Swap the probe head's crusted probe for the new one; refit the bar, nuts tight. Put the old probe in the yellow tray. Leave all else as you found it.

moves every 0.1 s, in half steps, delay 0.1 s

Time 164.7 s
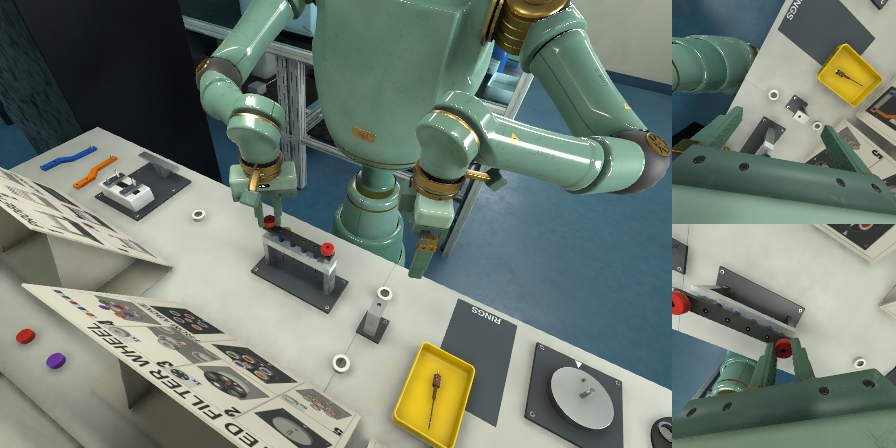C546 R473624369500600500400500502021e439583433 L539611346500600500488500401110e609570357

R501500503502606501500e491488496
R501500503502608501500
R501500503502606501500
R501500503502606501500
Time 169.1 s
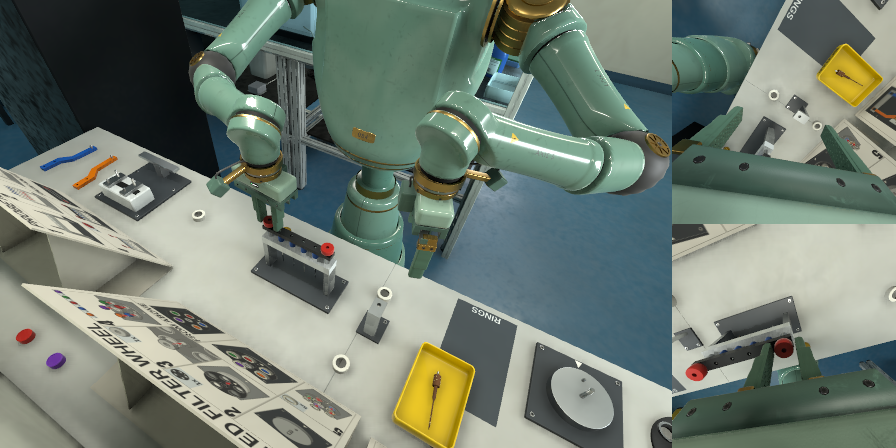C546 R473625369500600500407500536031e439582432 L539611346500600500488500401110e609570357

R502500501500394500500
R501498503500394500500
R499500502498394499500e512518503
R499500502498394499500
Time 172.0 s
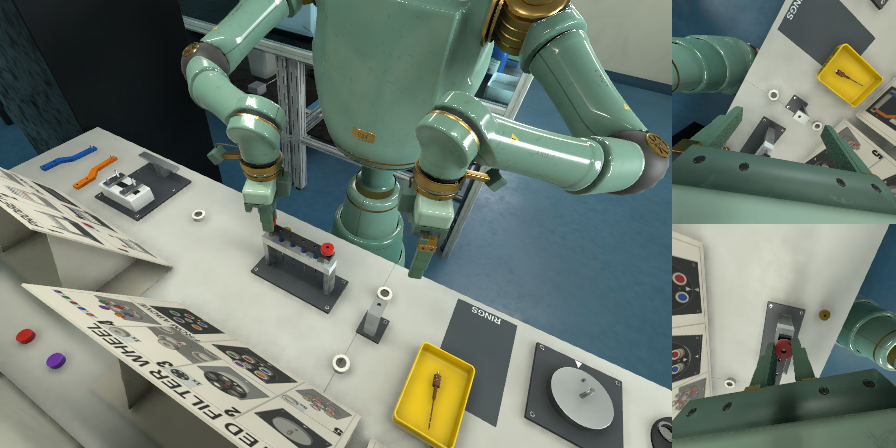C546 R473625369500600499525501597021e435576431 L539611346500600500488500401110e609570357

R501498503502608501500
R501498503502610501500
R501498503503610499500
R501498503503610499500
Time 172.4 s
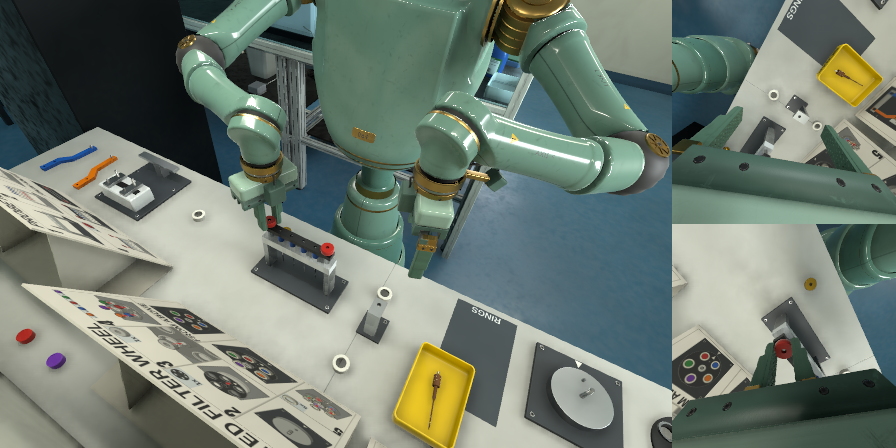C546 R473625369500600500588500548021e434572430 L539611346500600500488500401110e609570357

R501498503500612500500e495486496
R501498503500614500500
R502496501500614500500
R502496501500614500500
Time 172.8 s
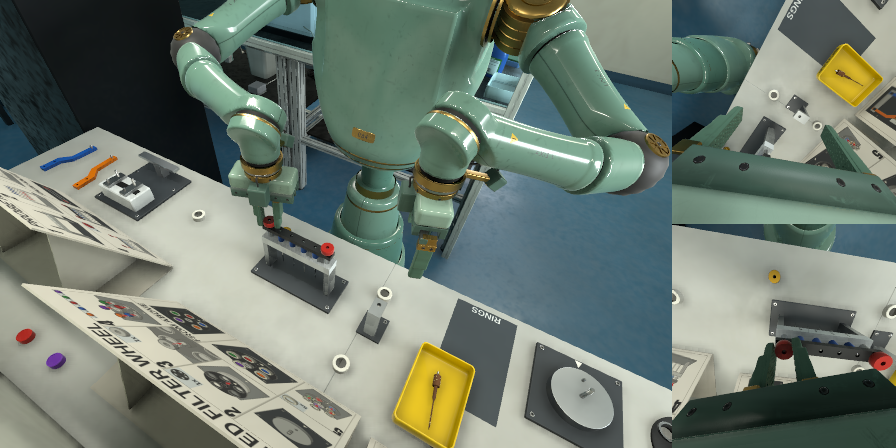C546 R473625369500600500594500466022e432568429 L539611346500600500488500401110e609570357

R502498501500612500500
R502498501500610500500e497486497
R500498500500604500500
R500498500500566500500
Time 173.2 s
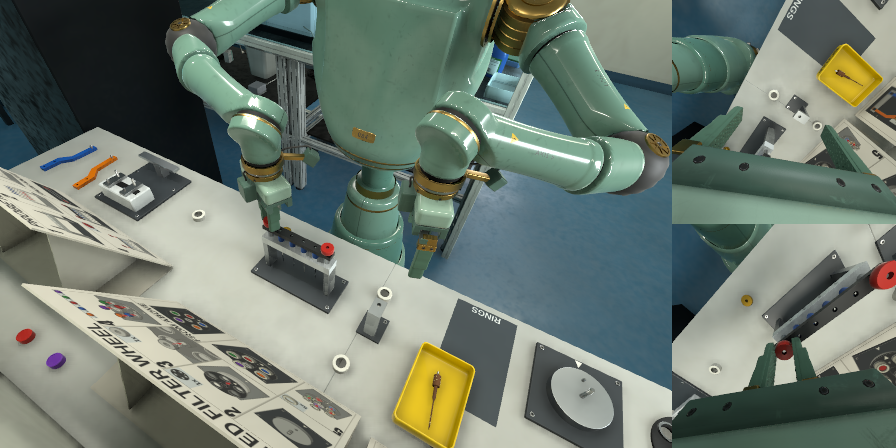C546 R474625369500600500540500408022e432565429 L539611346500600500488500401110e609570357

R499498502500524500500
hold
hold
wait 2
R499498502500498500524
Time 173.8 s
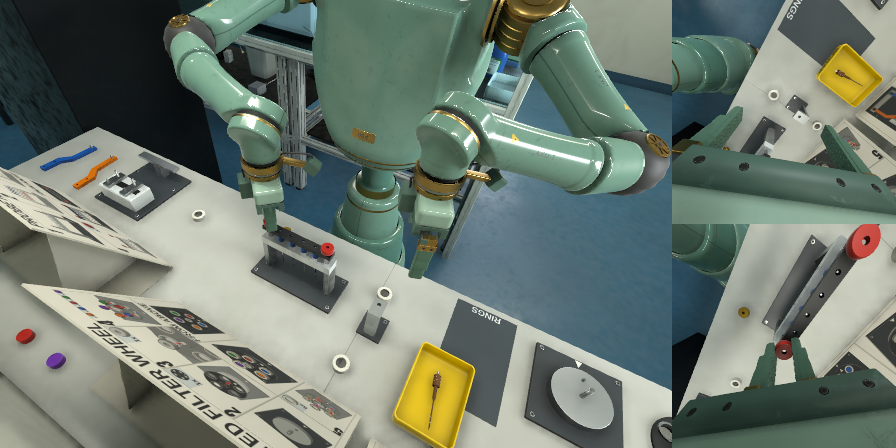C546 R473625369500600500529500404021e431564429 L539611346500600500488500401110e609570357

hold
hold
hold
R500488500
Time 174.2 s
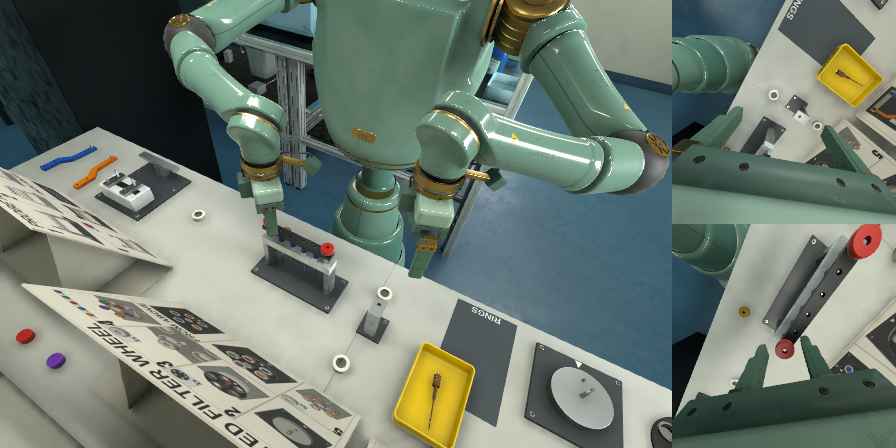C546 R473625369500600500530500405045e431564429 L539611346500600500488500401110e609570357

R502470501
R498448510500500500517
R492428529
R488422551500500500529
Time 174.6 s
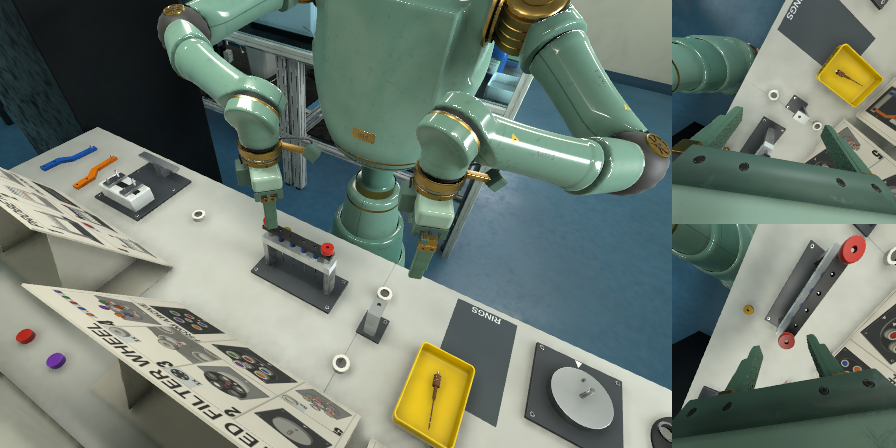C546 R473614372500600500530500405062e428557430 L539611346500600500488500401110e609570357

R483430569
R483444569502500501514e457464541
R486458555
R491472537503500499505
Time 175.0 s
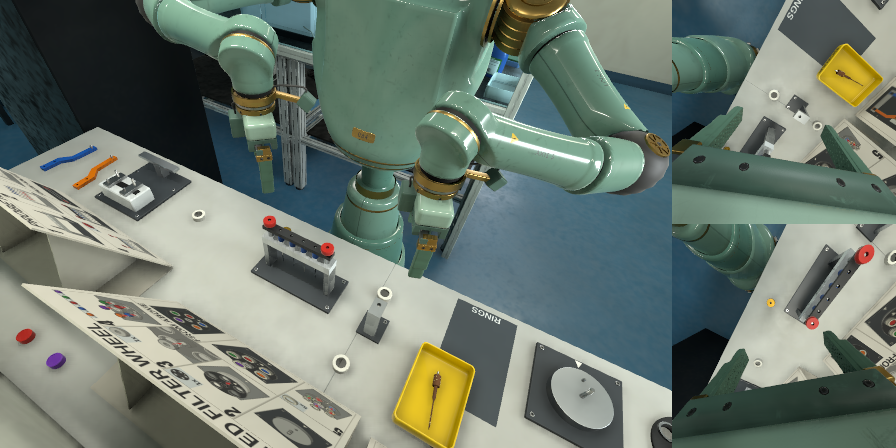C546 R469602386499600499530499405105e419549438 L539611346500600500488500401110e609570357

R495482524
R497490512
hold
R499500502
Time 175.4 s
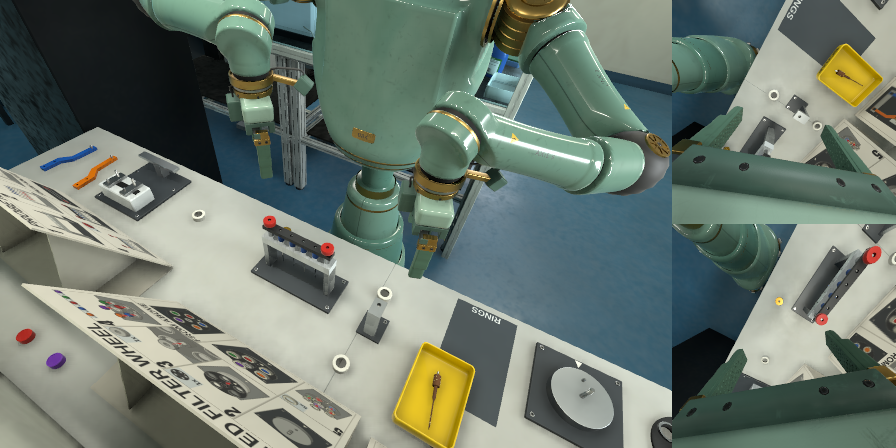C546 R469599389500600500530500405110e417547440 L539611346500600500488500401110e609570357

hold
hold
hold
hold
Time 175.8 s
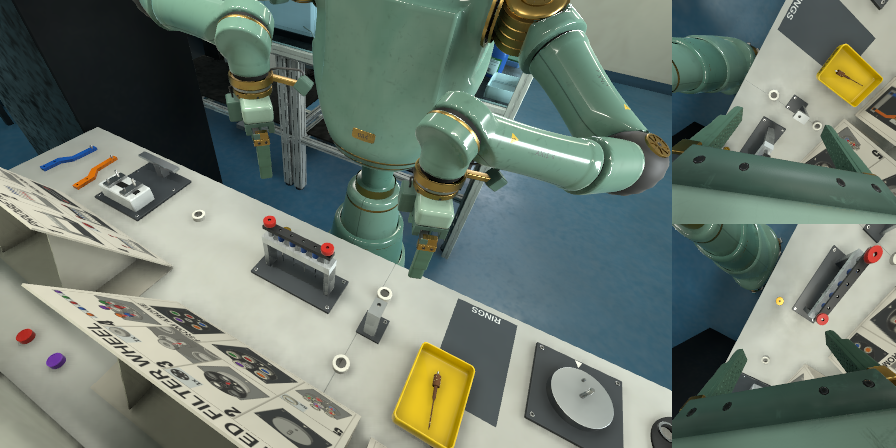C546 R468599389500600500530500405110e417547440 L539611346500600500488500401110e609570357

hold
hold
hold
hold
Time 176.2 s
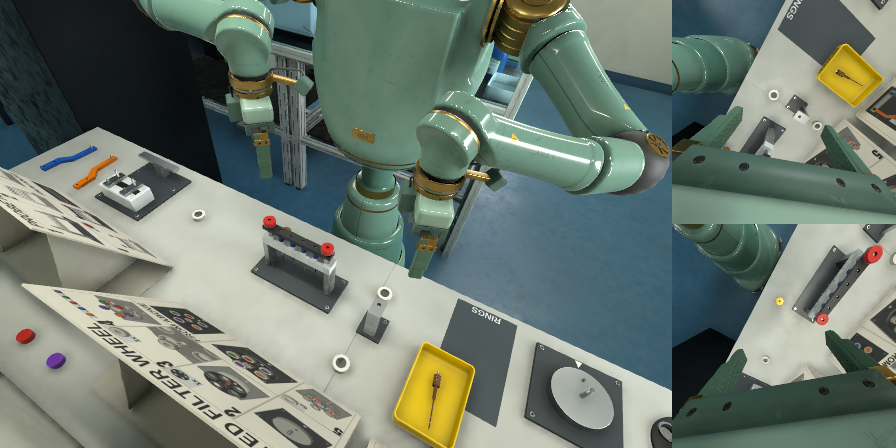C546 R468599389500600500530500405110e417547440 L539611346500600500488500401110e609570357

done
